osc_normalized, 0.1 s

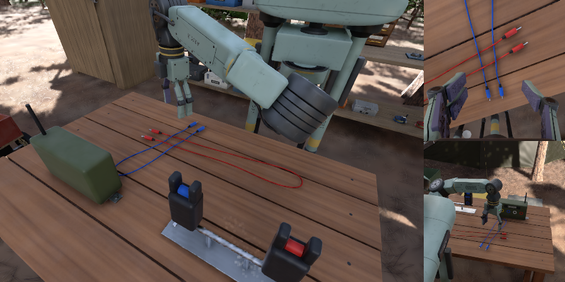R 437 -329 116, 1 0 -100, -50 -86 0, 89. Base. Camera 915 -39 434, -73 -26 -63, -36 93 4

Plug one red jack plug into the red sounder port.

[0.041, -0.047, -0.042, -0.009, -0.007, -0.226, 0.11, 0.000, 0.000, 0.000]
